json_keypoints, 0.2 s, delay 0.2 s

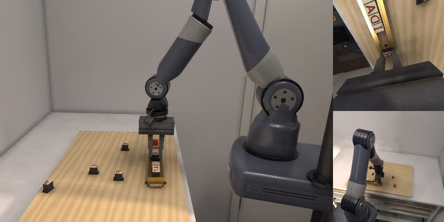R 415 36 863, 0 0 -100, 96 28 0, 21. Base. Camera 188 870 1269, 22 -93 -29, -97 -24 4
{"arm": {"points": [414.1, 36.7, 983.1, 395.0, 30.5, 863.0, 434.3, 42.1, 863.1]}, "base": [0.0, 0.0, 0.000]}

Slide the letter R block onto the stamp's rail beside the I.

{"arm": {"points": [403.0, 68.7, 981.7, 394.8, 65.8, 861.6, 414.0, 71.5, 861.8]}, "base": [0.0, -0.1, 0.000]}
